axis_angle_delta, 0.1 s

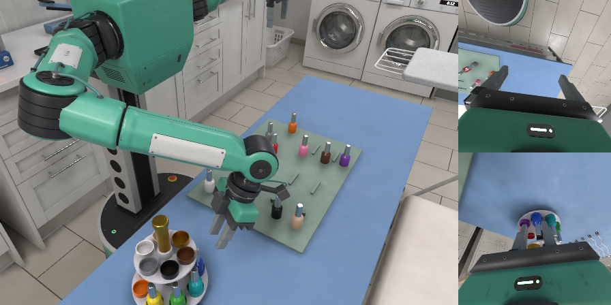R 611 -416 114, -23 -31 -92, 80 -60 0, 30. L 338 422 310, 1 0 -100, 0 100 0, 110. Base. Camera 881 -823 721, -41 68 -61, 86 52 1

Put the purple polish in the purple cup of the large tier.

right position: 1.9 5.1 1.3; rotation: 0.62 -0.56 -0.55 6.1
left position: 0.0 0.1 0.0; rotation: -1.00 -0.07 -0.06 0.1
base: 0.0 0.0 0.0
